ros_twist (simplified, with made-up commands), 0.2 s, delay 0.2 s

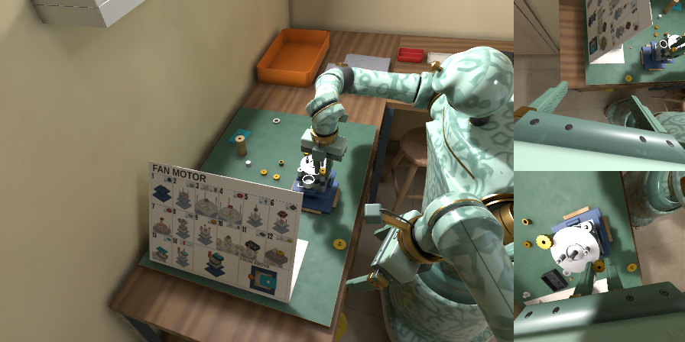R 471 -17 994, 0 0 -100, -93 37 0, 21. L 401 340 1135, 43 -26 -86, -50 -87 1, 110. Base. Camera 506 686 1728, 15 -68 -72, -99 -10 -11

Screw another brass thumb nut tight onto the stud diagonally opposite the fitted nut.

right_twist: {linear: {x: 0.000, y: 0.000, z: 0.000}, angular: {x: 0.00, y: 0.00, z: 0.46}}
right_gripper: {position: 0.036}
left_twist: {linear: {x: 0.000, y: 0.000, z: 0.000}, angular: {x: 0.00, y: 0.00, z: 0.00}}
left_gripper: {position: 0.110}
cmd_vel: {linear: {x: 0.000, y: 0.000}, angular: {z: 0.00}}
